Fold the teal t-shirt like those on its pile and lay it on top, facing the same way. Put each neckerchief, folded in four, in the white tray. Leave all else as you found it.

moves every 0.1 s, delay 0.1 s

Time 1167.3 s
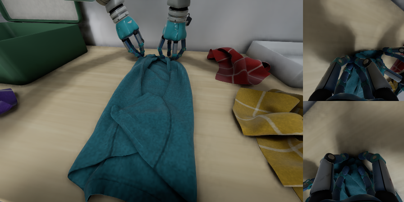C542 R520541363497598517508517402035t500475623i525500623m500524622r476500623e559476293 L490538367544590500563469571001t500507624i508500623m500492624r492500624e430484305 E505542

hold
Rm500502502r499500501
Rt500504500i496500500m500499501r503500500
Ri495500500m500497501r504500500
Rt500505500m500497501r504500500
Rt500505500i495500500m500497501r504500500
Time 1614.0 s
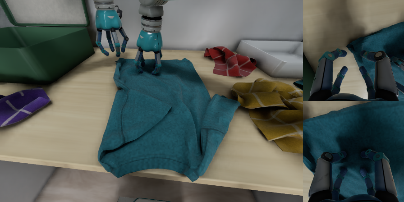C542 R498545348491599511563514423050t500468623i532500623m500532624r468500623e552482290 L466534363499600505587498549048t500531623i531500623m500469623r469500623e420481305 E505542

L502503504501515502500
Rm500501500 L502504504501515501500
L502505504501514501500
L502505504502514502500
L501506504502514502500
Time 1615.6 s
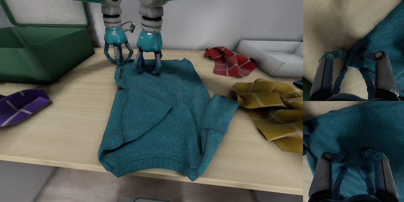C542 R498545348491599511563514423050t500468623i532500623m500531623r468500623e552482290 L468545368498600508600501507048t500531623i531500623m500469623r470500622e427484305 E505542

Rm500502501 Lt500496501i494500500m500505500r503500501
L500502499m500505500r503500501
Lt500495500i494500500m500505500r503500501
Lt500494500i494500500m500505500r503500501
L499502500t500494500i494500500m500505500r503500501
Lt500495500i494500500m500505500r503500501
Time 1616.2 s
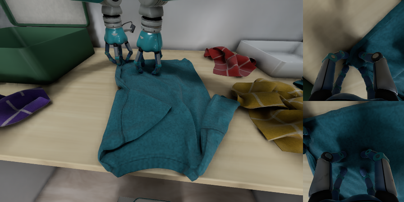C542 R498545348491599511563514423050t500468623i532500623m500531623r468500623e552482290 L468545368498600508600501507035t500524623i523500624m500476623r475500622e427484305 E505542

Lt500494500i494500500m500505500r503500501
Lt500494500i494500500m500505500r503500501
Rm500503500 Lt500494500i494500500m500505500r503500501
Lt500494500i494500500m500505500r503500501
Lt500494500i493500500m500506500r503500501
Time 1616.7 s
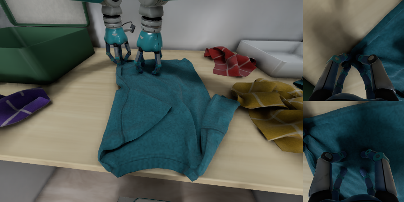C542 R498545348491599511563514423050t500468623i532500623m500532623r468500623e552482290 L468546368498600508600501507019t500516624i515500624m500483623r480500622e427484305 E505542

Lt500494499i493500499m500506500r503500501
Rm500502501 Lt500494499i493500499m500506500r503500501
Lt500494500i492500499m500506500r503500501
Lt500494499i491500500m500507499r504500500
Lt500498498i491500500m500508498r504500500
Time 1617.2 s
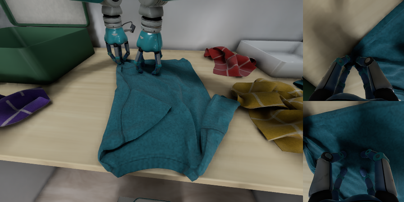C542 R498545348491599511563514423050t500468623i532500623m500532623r468500623e552482290 L468546368498600508600501507008t500510625i509500625m500489625r485500623e427484305 E505542

Li496500497m500510500r505500500
Lt500497498i494500496m500510500r501500500
Lt500485493i476500486m500520487r515500492
Lt500476485i462500472m500532471r528500480
Lt500470477i455500458m500538457r534500470
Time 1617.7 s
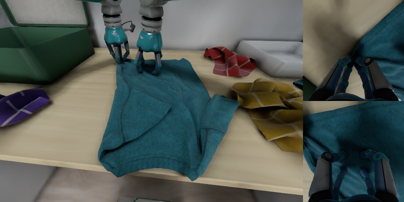C542 R498545348491599511563514423050t500468623i532500623m500532623r468500623e552482290 L468545368498600509600502508002t500509624i509500627m500493627r488500623e427484305 E505542

Li454500458m500538460
Lm500537462r531500472
Li455500458
L500502498
Rm500502501
hold
L501502499
hold
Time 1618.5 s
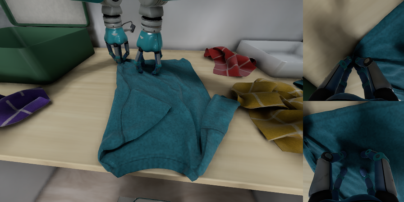C542 R498545348491599511563514423050t500468623i532500623m500532623r468500623e552482290 L468545368498600509600502508000t500508624i507500627m500494624r491500621e427484305 E505542

hold
hold
L501502498
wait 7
L500499499
L500496500
L500492502
L500488503
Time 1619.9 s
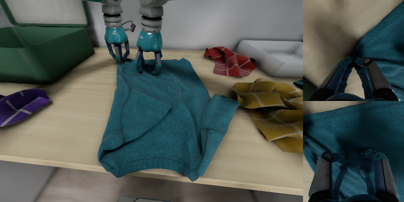C542 R498545348491599511563514423050t500468623i532500623m500532623r468500623e552482290 L468545368498600508600502508000t500508624i507500627m500494624r492500621e428484305 E505542

L500485504m500536463
L501485504
L502486504
L503487504
L503489503
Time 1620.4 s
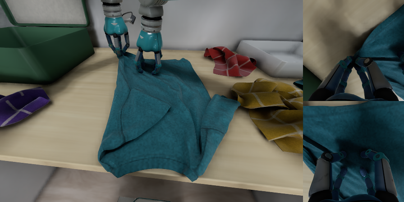C542 R498545348491599511563514423050t500468623i532500623m500532623r468500623e552482290 L469538371498600508600502508000t500508624i507500627m500494624r492500621e430480306 E505542

L501492502
hold
L500498499
hold
hold
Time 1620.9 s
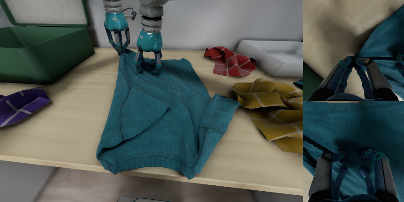C542 R498545348491599511563514423050t500468623i532500623m500532623r468500623e552482290 L470535371498600508600502508000t500508624i507500627m500494624r492500621e432478306 E505542

hold
R501494499 L501497500
R501488499 L503496500501500501500
R503482499m500501500 L506495499501500502500
R505479497m500498499r499500500 L507494499501500502500
R509479495500500499500t500504499i495500499m500492498r505500499 L509494499502500503500
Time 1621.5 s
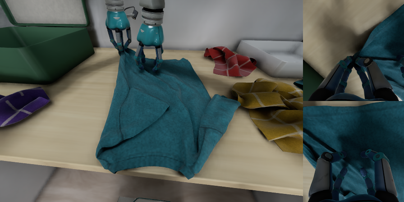C542 R499540347491599511563514423051t500468623i532500623m500533624r468500623e555480291 L471534372496600509600503508000t500508624i507500627m500494624r492500621e433477306 E505542

R513481493t500501500i499500501m500498500r501500501 L509495499502500503500
R518482490499500498500 L510496499502500503500
R522484488i501500501r499500501 L510497499502500504500
R523487486499500498500m500501500 L510498499502500504500
R524489484499500498500t500501500i498500500m500498500r502500500 L511499498503500503500
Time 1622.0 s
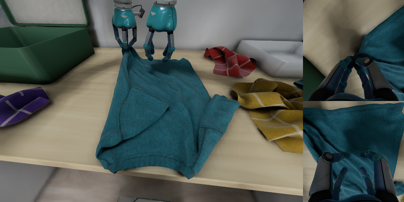C542 R508531343494599510563512423047t500470623i531500624m500530623r469500623e567476293 L476533372490599513599510508000t500508624i507500627m500494624r492500621e439476306 E505542

R523490484499500498500t500505499i493500498m500493498r507500498 L510500499503500504500
R522491484499500498500t500501500i499500500m500499500r501500500 L510500499502500504500
R522493484499500498500 L511500499502500503500
R521493484499500498500m500502501r498500501 L510501499502500503500
R521493483i501500500m500501500 L509503499502500504500
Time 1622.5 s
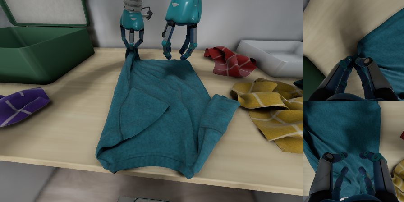C542 R520527334497600509563509423043t500471623i528500623m500528623r472500623e583474292 L482534371483597517598515509000t500508624i507500627m500494624r492500621e447475305 E505542

R521494483499500498500 L508504499502500504500
R520496484 L508504499502500503500
R517497485499500499500 L506504499502500502500
R514497487499500499500 L505503499502500502500
R510498491499500499500 L503502499
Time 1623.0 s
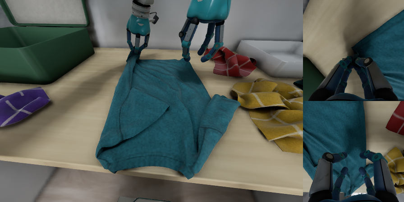C542 R531525326500600508563506423044t500471623i529500623m500529623r471500624e595473289 L486537371478595520597521509000t500508624i507500627m500494624r492500621e456476302 E505542

R505499495
hold
L500499499
hold
hold
hold
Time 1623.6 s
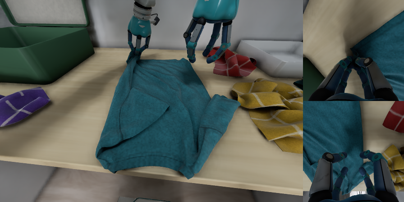C542 R533525324500600507563505423044t500471623i529500623m500529623r471500624e598473288 L487538371477595520597521509000t500508624i507500627m500494624r492500621e458476301 E505542

L503499499502500500500
L505500499504500500500
L507500499506500500500
L509501499507501499500
R500498499 L511503498508502498500e487509503
L511504498509501498500
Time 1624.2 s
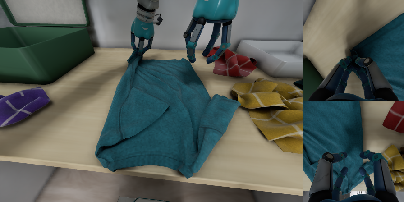C542 R533525324500600507563505423044t500471623i529500623m500529623r471500624e598473288 L490538371478593528597520510000t500508624i507500627m500494624r492500621e455478302 E505542

L510504498509501498500r530500473
L509505498508501499500
L506504498506501499500
L505503498504501499500
hold
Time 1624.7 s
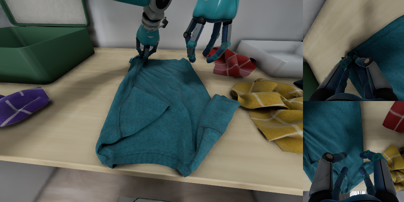C542 R533525324500600507563505423044t500471623i529500623m500529623r471500624e598473288 L495541371481589542598516511000t500508624i507500627m500494624r492500621e450482303 E505542

hold
hold
L500500497
L500502496
hold
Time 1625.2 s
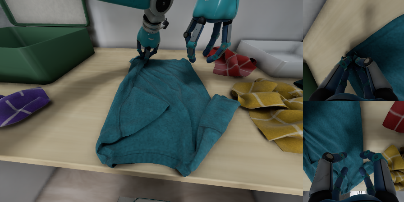C542 R533525324500600507563505423044t500471623i529500623m500529623r471500624e598473288 L496542370482588543598515511000t500508624i507500627m500494624r492500621e449482303 E505542

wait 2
Li455500458m500536464
Lt500480485i466500472m500526476r521500483
Lt500503496i491500490m500500494r498500497
Lt500521499i521500496m500477499r479500502
Lt500523500i526500497m500473500r475500503
Lt500522501i529500497m500471501r477500503
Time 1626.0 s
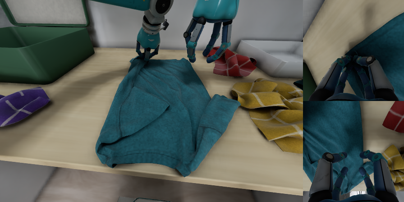C542 R533525324500600507563505423044t500471623i529500623m500529623r471500624e598473288 L496543370482588543598515511010t500514622i510500623m500490621r487500619e449483303 E505542

Lt500509501i515500500m500486501r489500502
Li505500500m500496500r493500501
Li501500501r497500501
Lt500496499i494500499m500506499r504500499
Lt500492498i489500498m500512498r510500498
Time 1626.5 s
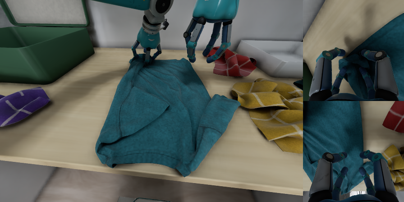C542 R533525324500600507563505423044t500471623i529500623m500529623r471500624e598473288 L496542370482588543598515511054t500533623i534500623m500466623r470500622e449483303 E505542

Lm500509498r508500498
L500499499t500496499i495500499m500505499r504500499
Li499500501m500501501r501500501
Li501500501m500499501r499500501
Lt500501501i502500501m500498501r499500501
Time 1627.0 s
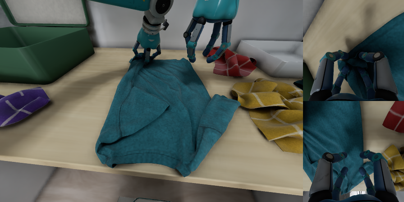C542 R533525324500600507563505423044t500471623i529500623m500529623r471500624e598473288 L496543370482588543598515511038t500526622i526500622m500475622r477500621e449483303 E505542

Lr499500501
L499494498t500502501i503500501m500497501r497500501
L499489497t500504501i505500501m500495501r493500501
L500484496t500507501i507500501m500492501r490500501
L500480495t500502501i502500501m500497501r495500501
L498479492499497497500t500501500i502500500m500498500r497500500
L495479490497492493500r499500500
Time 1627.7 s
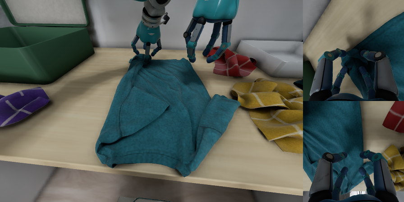C542 R533525324500600507563505423044t500471623i529500623m500529623r471500624e598473288 L496537369482588543598515510050t500532623i532500623m500468623r469500623e446480304 E505542

L492481488495490491500
L489483487494489490500t500498500i498500500m500502500r501500500
L488487488494488490500t500496499i495500499m500505499r504500499
L489490489495488490500t500499500i499500500m500501500r500500501
L491493489495488491500t500496499i495500499m500506499r505500499
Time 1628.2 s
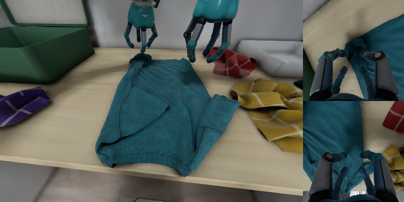C542 R533525324500600507563505423044t500471623i529500623m500529623r471500624e598473288 L491528363490594533596501528046t500530623i530500623m500470623r470500623e435477306 E505542

L491494490495488492500t500500501i501500500m500500501r500500501
L492495492495488492500i500500501r501500500
L493496493496489492500i501500501
L495497495497491494500m500499500
L497499496498494496500
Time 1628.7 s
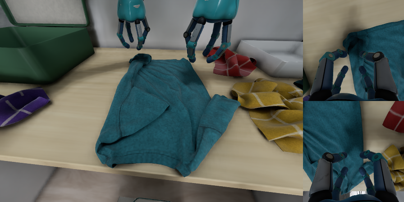C542 R533525324500600507563505423044t500471623i529500623m500529623r471500624e598473288 L487525358499597523586489549043t500529624i529500623m500472623r471500623e426479306 E505542

L498499498499496498500
L499498499t500500499
L500498499
hold
Rt500502500i498500500m500499500r502500500 Lt500499500i498500500m500502500r502500500
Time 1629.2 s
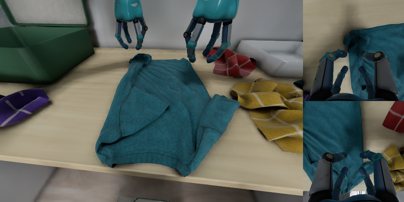C542 R533525324500600507563505423044t500471623i529500623m500529623r471500624e598473288 L486525357502598521582487555044t500529623i529500623m500471623r471500623e425479305 E505542

R502499497500502499500t500503499i495500499m500496499r505500498 L501500499t500496500i495500500m500505500r505500500
R505499493499504499500t500501500i499500500m500499500r502500500 L501501500499500499500
R508499489499506498500t500503500i496500499m500496499r505500499 L502503501499499499500t500498500i497500499m500503499r503500499
R511499485498508497500t500500501i501500500m500500501r499500500 L503504501t500492498i488500496m500512496r512500496
R513500482497510497500r499500500 L504505501500498500500t500499500i498500500m500502500r501500500
R514501480497511496500t500501500i500500501m500500501r499500500 L504506501499498500500t500495498i492500497m500508497r507500497
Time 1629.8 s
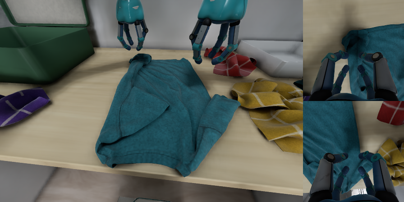C542 R536525320504600505556502417038t500474623i525500623m500526623r475500623e600473287 L487527358502598520582487556032t500524623i522500622m500478622r478500622e426480305 E505542

R514501479498511496500t500501500m500499500 L504506502499498500500t500502501i505500502m500495502r495500502
R513501478498511496500 L504506502500498500500t500502501
R513502477499511496500 L505506501500498500500r495500502
R513504478500510496500 L505507501499498499500
R511505479500508496500 L504506502499498499500i501500500m500499500
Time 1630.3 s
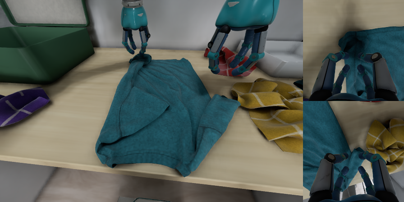C542 R544526308512599499538495407038t500475623i526500624m500526623r474500623e606473284 L489531359501598519580488559032t500523623i523500623m500477623r477500623e430482305 E505542

R509505480500507497500 L503505501499498500500
R507504484500506498500 L503503501
R505503488500505498500 L502502501500499500500
R503501493 L501501500
R501500497
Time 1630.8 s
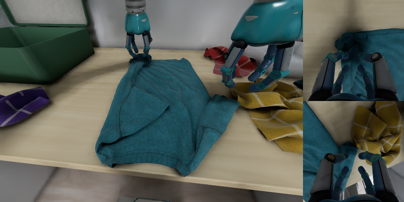C542 R549529299517599498525494403038t500475623i525500624m500526623r474500623e610475281 L491535360501599517578488562034t500523623i524500623m500476623r476500623e434483305 E505542

hold
hold
R500499500500498500500 L500499500t500499500i499500500m500501500r501500500
R500500499500495501500 L500499502501500499500t500497499i495500499m500505499r504500499
R501502499500491502500 L500500503t500501500i499500500m500501500r500500501
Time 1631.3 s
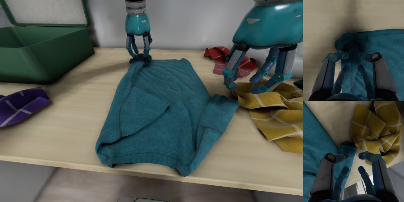C542 R549530299517599498527494404038t500475623i525500624m500526623r474500623e610475281 L491535360502598517577488562033t500523623i523500623m500477623r477500623e434483305 E505542

R501503499499488502500 L500501504502500499500t500500501r500500501
R501504499498487503500 L501502505502500498500
R501505499498486503500 L500503505502500498500
R502505499499485503500 L499503505502500499500
R502504499499484503500 L499503505502500499500
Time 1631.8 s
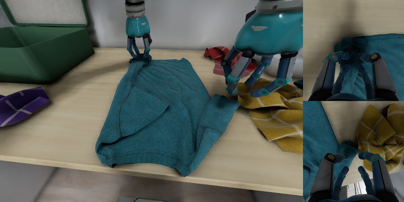C542 R550533299512599499549493413038t500475623i525500624m500526623r474500623e613476279 L491537363504598520577484562031t500523624i522500623m500478623r477500624e434484305 E505542

R502505500499485503500 L500503504502500498500t500500499r500500499
R501505500498485503500 L500503503502500498500
R501505499499485503500 L500503503
R502506499500485503500 L500504503
R502506499500485503500 L501504503
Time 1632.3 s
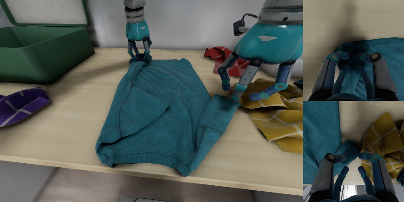C542 R551536299506600500572495431038t500475623i525500624m500526623r474500623e616478277 L491540366507597523577480561031t500522623i522500623m500478623r477500623e434485304 E505542

R501506500499485503500 L501505502
R501506500499486503500 L500504502
R501505499500487503500 L500504501
R501503499500490502500 L500503500
R501502499500494502500 L500502500
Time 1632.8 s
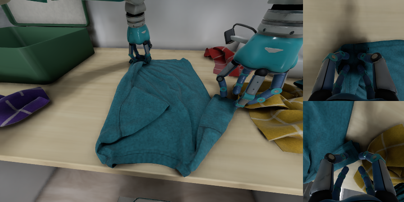C542 R551540299501600500588499453038t500475623i525500624m500526623r474500623e618479274 L492543367507597523577480561031t500522623i522500623m500477623r477500623e437486304 E505542

R500501499500497501500
hold
hold
R500498500
Lt500505500i505500500m500495500r495500500
R500500499 L500499500t500508500i508500500m500490500r492500500
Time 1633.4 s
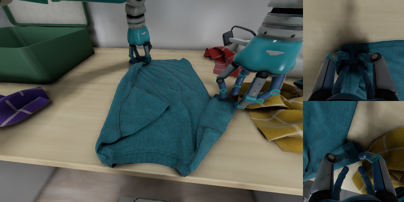C542 R551541299500600500590500456038t500475623i525500624m500526623r474500623e619480274 L492543367507597523577480561032t500523623i523500623m500477623r477500623e437486304 E505542

R500501499 L500499502m500490500
R500503499 L500499504m500495500
R500504499 L501499505t500504500i505500500m500495500r495500500
R500506499 L501499506t500509500i509500500m500490500r491500500
R500506499 L500498507m500489500r491500500
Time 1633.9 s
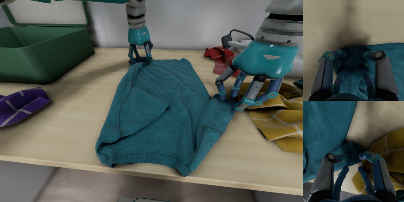C542 R551543299500600500590500456038t500475623i525500624m500526623r474500623e619480274 L492544370507597523577480561051t500532623i532500623m500467623r469500623e439486304 E505542

R500506499 L500498506m500490500r492500500
R500505499 L500499505r494500500
R500503500 L501499505r496500501
R500501500 L501499503m500498500r497500501
R500501499 L500499501m500499500
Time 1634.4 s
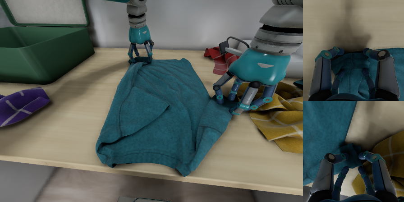C542 R551546299500600500590500456037t500475623i525500624m500526623r474500623e619482273 L492544373507597523577481561068t500539623i538500623m500457623r459500623e445484303 E505542

Rt500499500 Lm500501500r499500500
L500499500m500502500
Lr501500500
Lm500502500
Rt500498501 Lm500502500
Rt500503501i495500500m500495500r503500501 Lm500503501r501500500
Rt500504501i494500500r504500501 Lr501500500
R500500499t500505500i494500500m500494500r504500500 Lr502500500
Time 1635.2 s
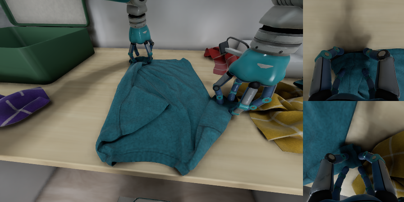C542 R551546299499600500590500456034t500476623i523500624m500524623r475500623e619483273 L492544373507597523577480561065t500539623i538500623m500460623r460500623e446484303 E505542

Rt500506500i494500500m500494500r506500500 Lm500502500
Rt500506500i494500500m500494500r506500500
Rt500505500i494500500m500494500r506500500
Rt500505500i493500500m500494500r506500500 Lr501500500
Rt500506499i493500499m500494499r507500499
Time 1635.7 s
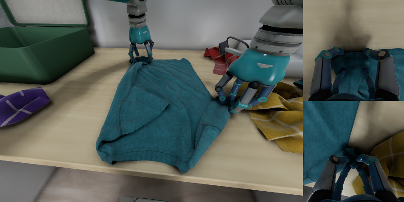C542 R551546299499600500590500456019t500484623i515500624m500516624r482500624e619483273 L492544373507597523577481561064t500539623i538500623m500462623r461500623e446484303 E505542

Ri493500499m500494499r507500499
Rt500506500i493500499m500494500r507500499 Lr501500500
Rt500501500i493500499m500494500r506500500
Ri496500498m500493499r507500499
Rm500491498r508500499 Lr501500500
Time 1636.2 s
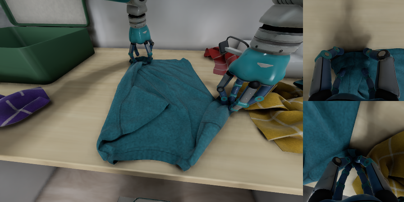C542 R551546299500600500590500456011t500487624i512500625m500511625r487500625e619482274 L492544373507597523577480561064t500539623i538500623m500462623r461500623e446484303 E505542

Ri497500498m500496498r509500498 Lm500500499
Rt500508496i486500493m500487493r512500493
Rt500519489i472500481m500472480r527500480
Rt500527481i462500467m500462466r537500466
Rt500527480i460500464m500461462r538500464
Rm500461463 Lm500500501
Ri462500465r537500465
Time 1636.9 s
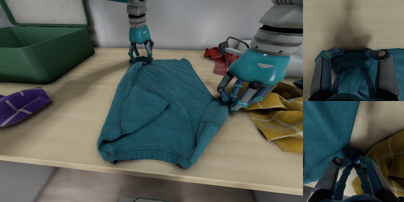C542 R551546299500600500590500456005t500490622i509500623m500509624r491500624e619483273 L492544373507597523577480561064t500539623i538500623m500461623r462500623e446484303 E505542

R499501500
hold
hold
R499500499
hold
R499501500 Lm500499499
hold
R499500499
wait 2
R499501499 Lr500500499
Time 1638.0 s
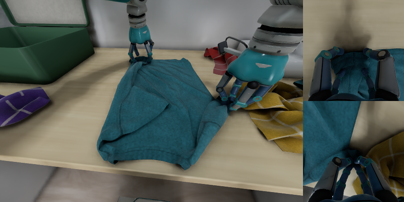C542 R550546299500600500590500456005t500490622i509500623m500509624r491500623e618483274 L492544373507597523577480561064t500539623i538500623m500461622r462500623e446484303 E505542

hold
Lm500500501
Lr499500500
hold
Lm500501500r500500501
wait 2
R499497499
R498493499
R498489499
R497485497
R498482496
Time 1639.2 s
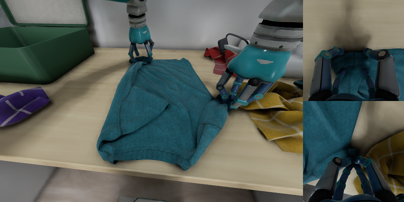C542 R550543299500600500590500456005t500490622i509500623m500509624r491500623e618482274 L492544373507597523577481561064t500539623i538500623m500461623r462500623e446484303 E505542

R499480496
R499480495
R499481494 Lr499500500
R499482493
R499484493
